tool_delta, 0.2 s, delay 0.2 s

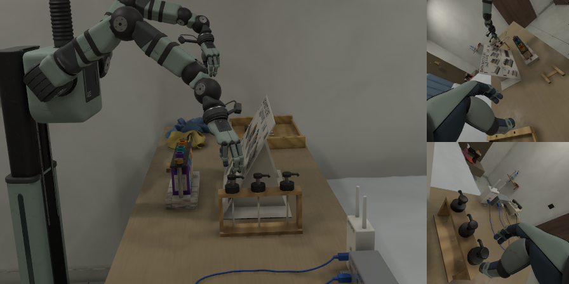R 25 422 1350, 0 100 -1, 40 -1 -92, 50, tips 13 8 105, 20 70 105, 5 70 105, -8 34 55. L -27 293 2122, 0 100 -1, -40 1 91, 41, tips 13 -12 104, 19 -66 106, 5 -66 106, -8 -34 56. Base. Camera 603, -1 26 97, 100 5 0

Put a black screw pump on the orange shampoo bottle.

R502499520500500501499t500501500i500500500m500500500r500500500 L500500500500500500501t500500500i500500500m500500500r500500500
